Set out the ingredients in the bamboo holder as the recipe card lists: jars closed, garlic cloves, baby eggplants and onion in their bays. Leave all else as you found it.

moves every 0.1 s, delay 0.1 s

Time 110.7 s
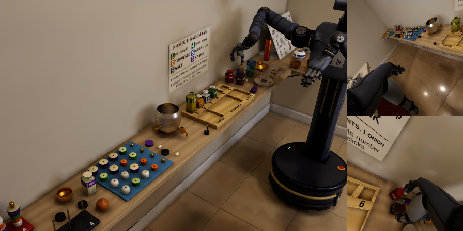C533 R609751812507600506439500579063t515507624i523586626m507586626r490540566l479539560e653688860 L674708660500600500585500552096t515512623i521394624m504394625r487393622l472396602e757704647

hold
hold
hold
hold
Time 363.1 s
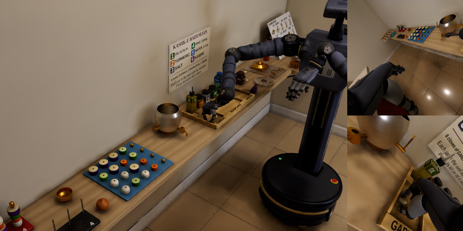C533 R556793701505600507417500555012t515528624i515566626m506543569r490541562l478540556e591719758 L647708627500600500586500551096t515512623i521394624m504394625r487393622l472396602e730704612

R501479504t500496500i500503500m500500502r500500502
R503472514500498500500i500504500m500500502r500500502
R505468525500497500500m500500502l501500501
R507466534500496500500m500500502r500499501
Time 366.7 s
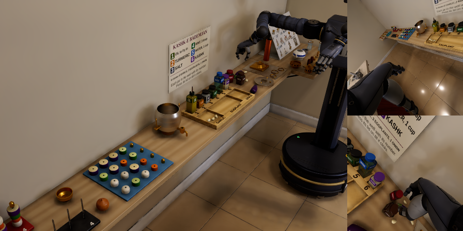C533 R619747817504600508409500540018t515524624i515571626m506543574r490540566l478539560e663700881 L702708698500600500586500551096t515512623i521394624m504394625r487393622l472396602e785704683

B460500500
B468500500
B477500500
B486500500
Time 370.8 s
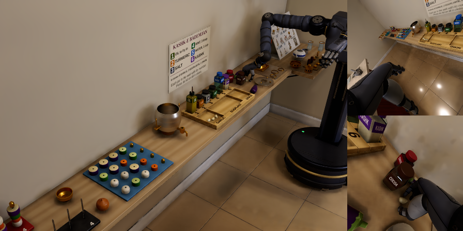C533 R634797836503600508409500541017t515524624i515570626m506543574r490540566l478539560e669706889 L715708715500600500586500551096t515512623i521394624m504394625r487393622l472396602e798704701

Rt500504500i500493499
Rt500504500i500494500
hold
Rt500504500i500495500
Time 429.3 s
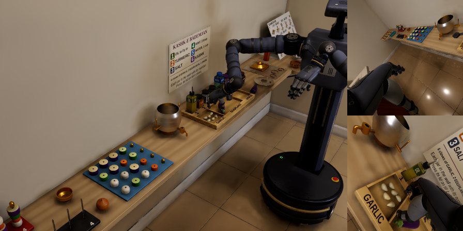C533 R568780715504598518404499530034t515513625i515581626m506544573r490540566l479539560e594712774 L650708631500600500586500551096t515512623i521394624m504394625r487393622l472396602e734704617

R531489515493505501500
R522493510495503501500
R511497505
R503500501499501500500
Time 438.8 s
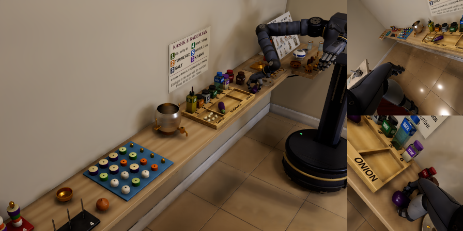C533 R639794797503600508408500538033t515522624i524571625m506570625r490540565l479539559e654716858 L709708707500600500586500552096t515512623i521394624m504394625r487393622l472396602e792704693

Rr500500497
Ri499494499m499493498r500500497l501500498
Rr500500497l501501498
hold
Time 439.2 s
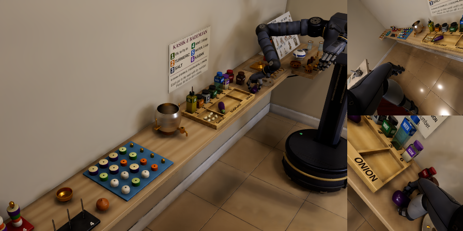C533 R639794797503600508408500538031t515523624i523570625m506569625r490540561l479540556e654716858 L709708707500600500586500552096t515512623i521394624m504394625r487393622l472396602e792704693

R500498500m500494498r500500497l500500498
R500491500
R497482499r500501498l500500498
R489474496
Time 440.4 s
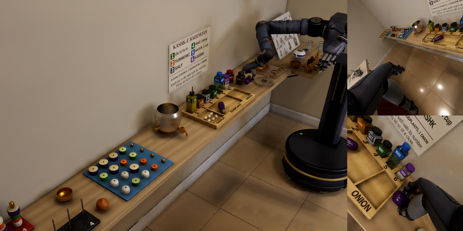C533 R625774791503600508407500538031t515523624i524570625m506569625r490542556l478542551e653710857 L709708707500600500586500552096t515512623i521394624m504394625r487393622l472396602e792704693

hold
B501500500
B507500500
B519500500
B533500500
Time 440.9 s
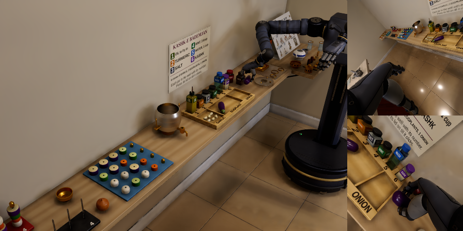C533 R624774790503600508408500538031t515523624i524570625m506569625r490542556l478542551e652710856 L708708706500600500586500552096t515512623i521394624m504394625r487393622l472396602e791704692

B545500500
B554500500
B559500500
B560500500
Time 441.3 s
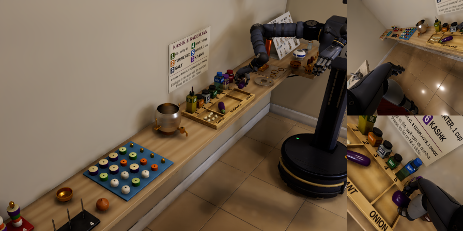C533 R611774773503600508407500538031t515523624i524570625m506569625r490542556l478542551e641710841 L695708689500600500586500552096t515512623i521394624m504394625r487393622l472396602e780704677

B558500499
B553500499
B545500500
B534500500
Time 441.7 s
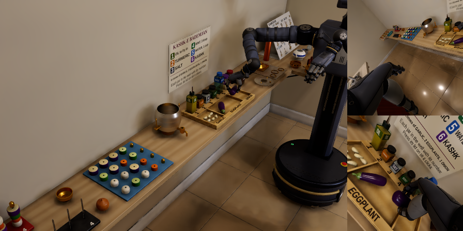C533 R595775753503600508408500538031t515523624i524570625m506569625r490542556l478542551e626710821 L679709669500600500586499552096t515512623i521394624m504394625r487393622l472396602e764704657

B521500500
hold
hold
hold
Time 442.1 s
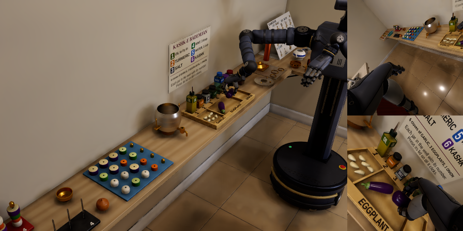C533 R591775747503600508408500538031t515523624i524570625m506569625r490542556l478542551e620710813 L675709662501600500586499552096t515512623i521394624m504394625r487393622l472396602e758704649

hold
hold
hold
hold
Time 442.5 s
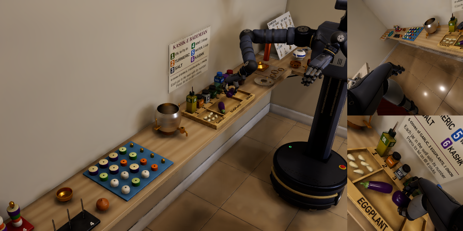C533 R591774747503600508408500538031t515523624i524570625m506569625r490542556l478542551e620710813 L675708663500600500586500552096t515512623i521394624m504394625r487393622l472396602e758704649

hold
hold
hold
R500514500
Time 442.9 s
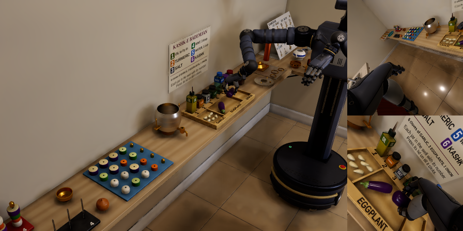C533 R591774748503600508408500538031t515523624i524570625m506569625r490542556l478542551e620710813 L675708663500600500586500552096t515512623i521394624m504394625r487393622l472396602e758704649

R500527501
R501532501
R501530500
R500522500
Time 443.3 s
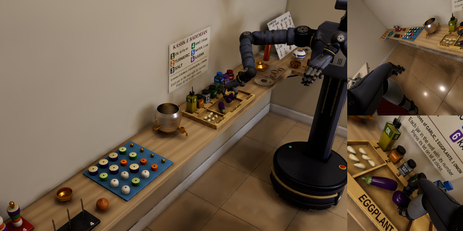C533 R591786748503600508408500538031t515523624i524570625m506569625r490542556l478542551e620713812 L675708663500600500586500552096t515512623i521394624m504394625r487393622l472396602e758704649

R500513500
R501506501
hold
hold
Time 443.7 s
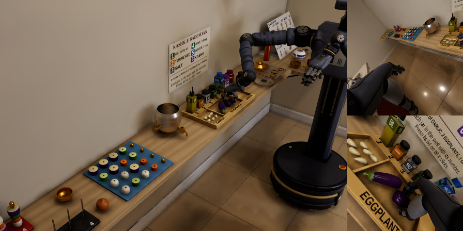C533 R591791748503600508408500538031t515523624i524570625m506569625r490542556l478542551e620715810 L675708663500600500586500552096t515512623i521394624m504394625r487393622l472396602e758704649

hold
Rt500508498i499496499m500496498r500501500
Rt500503500i500499500m500498500r500501500
Rt500499500i500501500m500501500r500499500
Rt500498500i500502500m500502500r500499500
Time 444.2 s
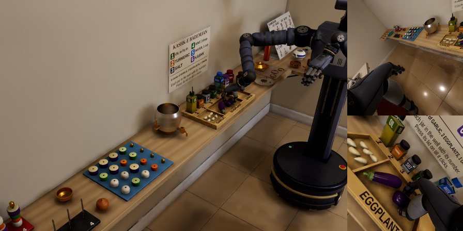C533 R591791748503600508408500538033t515522625i523570625m506570625r490543556l478542551e620715810 L675708663500600500586500552096t515512623i521394624m504394625r487393622l472396602e758704649

Rt500497500i500504500m500503500
Rt500496500i500504500m500504500
Rt500493500i500507500m500508500r500500503l500498504
Rt500495500i500505500r500499503l500499503
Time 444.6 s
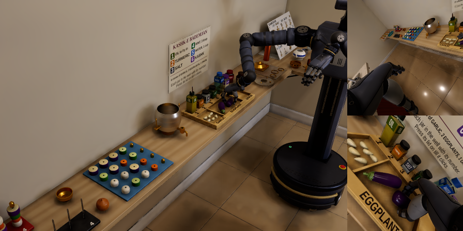C533 R591791748503600508408500538041t515518625i524575625m506574625r490542556l478542551e620715810 L675708663500600500586500552096t515512623i521394624m504394625r487393622l472396602e758704649

Rm500504500r500499507l501498506
Rr500499505l500500503
R500498500l500500503
R500490499r500500502l500500502
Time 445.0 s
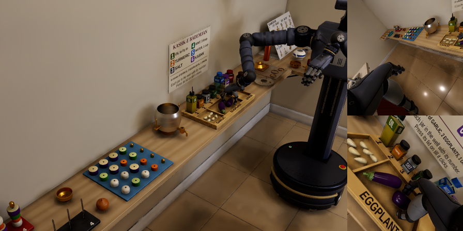C533 R591791748503600508408500538050t515514625i524579625m506579625r490541563l478540557e620715810 L675708663500600500586500552096t515512623i521394624m504394625r487393622l472396602e758704649

R499480498t500497500i500504500m500504500r500500502
R496470494t500491500i500509500m500509500r500500502
R493463488l501500501
R489461481r500500501
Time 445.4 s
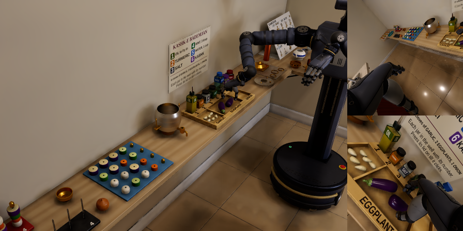C533 R590781746503600508408500538061t515509625i524585625m506585625r490541565l478540558e620713811 L675708663500600500586500552096t515512623i521394624m504394625r487393622l472396602e758704649

R485461474i500502500l500499501
R483462472
R483464472
R485468475
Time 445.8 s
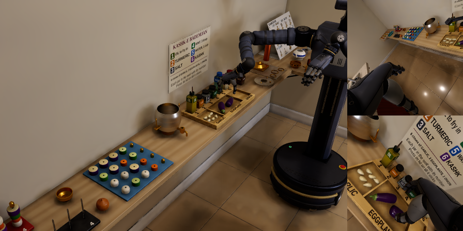C533 R583763735503600508408500538068t515505625i524588625m506588625r490540566l478539560e618709803 L675708663500600500586500552096t515512623i521394624m504394625r487393622l472396602e758704649

R487475479
R491488486l501500500
R495500492
hold
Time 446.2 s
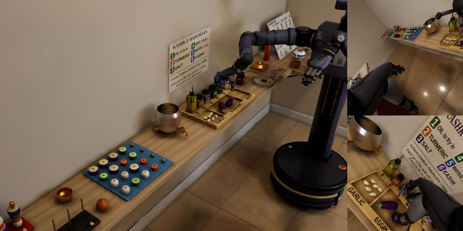C533 R579755727503600508408500538068t515505625i524588625m506588625r490540566l479539560e617706793 L675708663500600500586500552096t515512623i521394624m504394625r487393622l472396602e758704649

hold
hold
hold
B503500500
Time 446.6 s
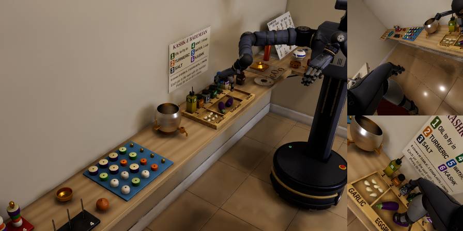C533 R578756727503600508408500538068t515505625i524588625m506588625r490541566l479539560e617706792 L675708663500600500586500552096t515512623i521394624m504394625r487393622l472396602e758704649

B507500500
B512500500
B517500500
B522500500
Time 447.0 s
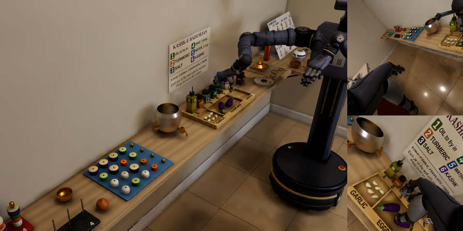C533 R576756724503600508408500538068t515505625i524588625m506588625r490541566l479539560e615707790 L673708660500600500586500552096t515512623i521394624m504394625r487393622l472396602e757704647

B526500500
B531500500
B535500500
B539500500
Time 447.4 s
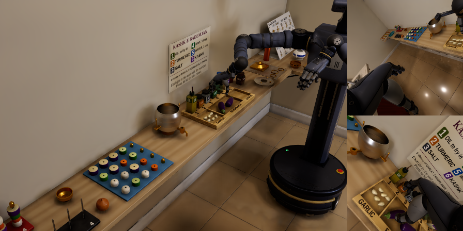C533 R569756714503600508408500538068t515505625i524588625m506588625r490541566l479539560e609707781 L666708650500600500586500552096t515512623i521394624m504394625r487393622l472396602e750704638

B544500500
B548500500
B551500500
B554500501
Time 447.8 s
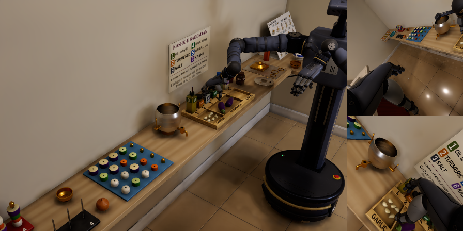C533 R556756698503600508408500538068t515505625i524588625m506588625r490541566l479539560e597707766 L653708634500600500586500552096t515512623i521394624m504394625r487393622l472396602e738704622

B558500501
B561500500
B563500500
B565500500
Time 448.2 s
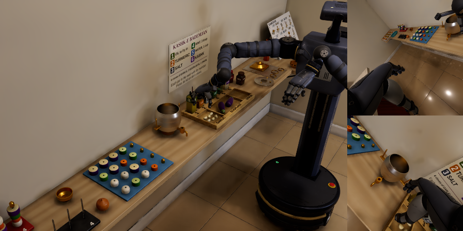C533 R541756677503600508408500538068t515505625i524588625m506588625r490541566l479539560e581707745 L638708613500600500586500552096t515512623i521394624m504394625r487393622l472396602e723704602

B567500500
B569500500
B571500500
B572500500
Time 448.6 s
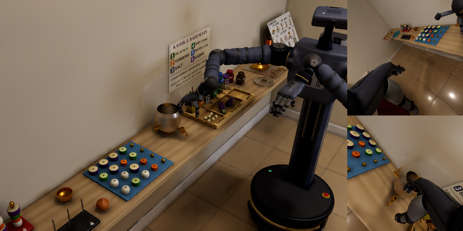C533 R522756653503600508407500538068t515505625i524588625m506588625r490541566l479539560e563707722 L619708589500600500586500552096t515512623i521394624m504394625r487393622l472396602e705704578

B572500500
B573500501
B573500501
B572500500
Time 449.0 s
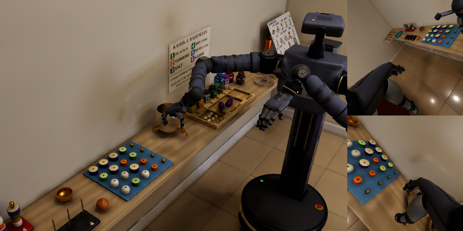C533 R503756627503600508407500538068t515505625i524588625m506588625r490541566l479539560e544707696 L600708563500600500586500552096t515512623i521394624m504394625r487393622l472396602e685704553

B571500500
B571500500
B570500500
B568500500
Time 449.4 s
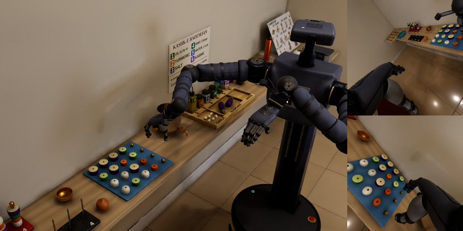C533 R483756601503600508407500538068t515505625i524588625m506588625r490541566l479539560e525707670 L581708538500600500586500552096t515512623i521394624m504394625r487393622l472396602e666704527

B566500500
B564500500
B561500500
B558500501
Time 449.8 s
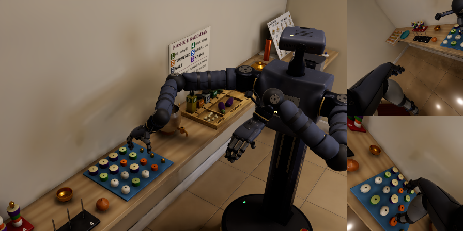C533 R466756578503600508407500538068t515505625i524588625m506588625r490541566l479539560e507707647 L563708515500600500586500552096t515512623i521394624m504394625r487393622l472396602e648704504

B555500501
B552500500
B548500500
B545500500
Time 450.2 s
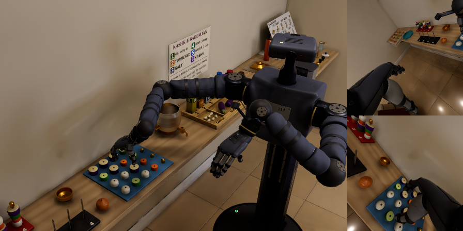C533 R451756558503600508407500538068t515505625i524588625m506588625r490541566l479539560e492707627 L548708495500600500586500552096t515512623i521394624m504394625r487393622l472396602e633704484

B541500500
B536500500
B532500500
R501499501 B527500500
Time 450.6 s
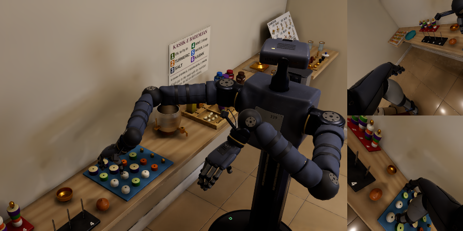C533 R441756544503600508407500538068t515505625i524588625m506588625r490541566l479539560e481707612 L538709481500600500585500552096t515512623i521394624m504394625r487393622l472396602e622704469

B523500500
B518500500
B513500500
B508500500
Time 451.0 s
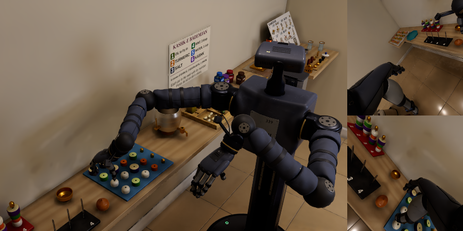C533 R435756537503600508407500538068t515505625i524588625m506588625r490541566l479539560e474707603 L532709474500600500585500552096t515512623i521394624m504394625r487393622l472396602e616704461

hold
hold
hold
hold
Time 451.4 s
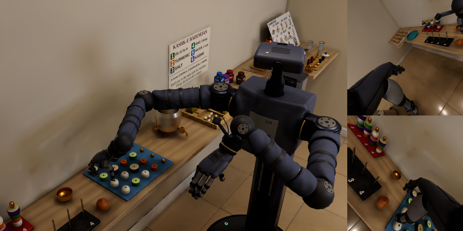C533 R434756536503600508407500538068t515505625i524588625m506588625r490541566l479539560e473707602 L532708473500600500585500552096t515512623i521394624m504394625r487393622l472396602e615704459

hold
R497514498
R495527497
R494536496
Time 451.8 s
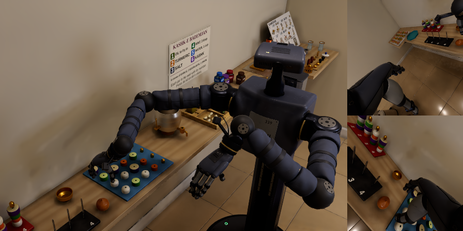C533 R433760535503600508407500538068t515505625i524588625m506588625r490541566l479539560e473707601 L532708473500600500585500552096t515512623i521394624m504394625r487393622l472396602e615704459

R493538495
R494531496
R497520497
R499511499
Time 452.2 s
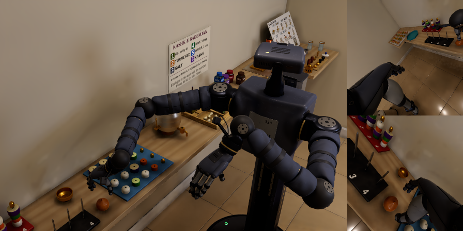C533 R431774533503600508407500538068t515505625i524588625m506588625r490541566l479539560e474713598 L531708473500600500585500552096t515512623i521394624m504394625r487393622l472396602e615704459

R499504500
R500501500
R500501500
hold
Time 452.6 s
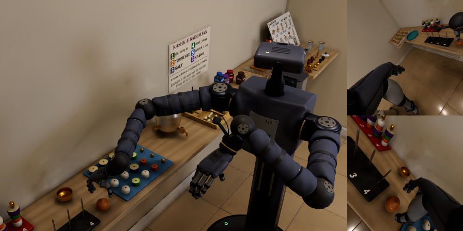C533 R430777533503600508407500538068t515505625i524588625m506588625r490541566l479539560e474714597 L532708473500600500585500552096t515512623i521394624m504394625r487393622l472396602e615704459

hold
hold
R500510500
R500522500
R500530500
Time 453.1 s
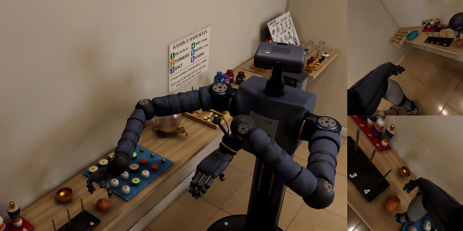C533 R430778533503600508407500538068t515505625i524588625m506588625r490541566l479539560e474715597 L532708473500600500585500552096t515512623i521394624m504394625r487393622l472396602e615704459

R500531500
R501525500
R500516500
R500507500
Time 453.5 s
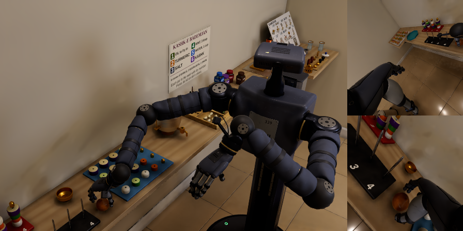C533 R430791533503600508407500538068t515505625i524588625m506588625r490541566l479539560e475720594 L531708473500600500585500552096t515512623i521394624m504394625r487393622l472396602e615704459

hold
hold
Rt500503500i500496500m500496500
Rt500504500i500495500m500495500
Ri500495500m500495500
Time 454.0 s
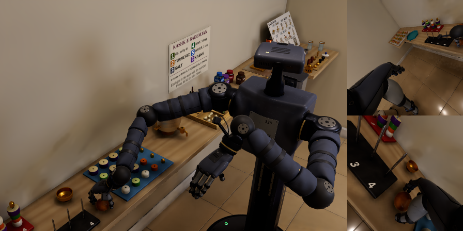C533 R430793533503600508407500538067t515505625i524587625m506587625r490541566l479539560e476721594 L532708473500600500585500552096t515512623i521394624m504394625r487393622l472396602e615704459

Rt500504500i500495500m500495500
Ri500495500m500495500
Rt500504500i500495500m500495500
Rt500504500i500495500m500495500
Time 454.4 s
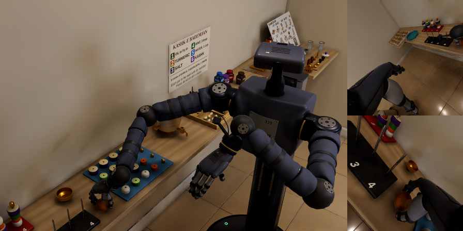C533 R430793533503600508407500538055t515510625i524581625m506581625r490541566l479539560e476721594 L532708473500600500585500552096t515512623i521394624m504394625r487393622l472396602e615704459

Rt500504500i500495500m500495500
Rt500500499i500499500m500499500
Rt500505499i500499499m500499499r500500499l500500499
Rt501510499i500497499m500497499r500500497l500500498
